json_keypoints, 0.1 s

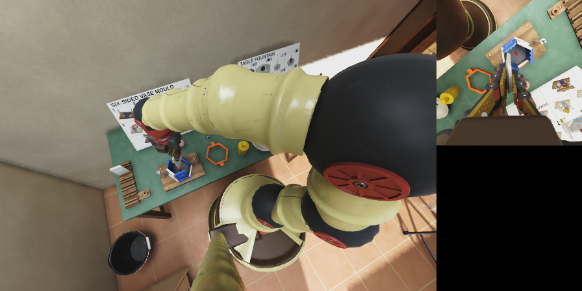R 314 282 281, 0 1 -100, 42 91 1, 7. Camera 32 178 904, 40 -11 -91, -26 -97 0
{"arm": {"points": [314.1, 279.8, 400.6, 308.5, 269.2, 280.4, 319.8, 293.9, 280.8]}}

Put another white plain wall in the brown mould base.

{"arm": {"points": [310.1, 255.3, 359.5, 307.1, 246.2, 239.4, 314.4, 265.2, 239.5]}}
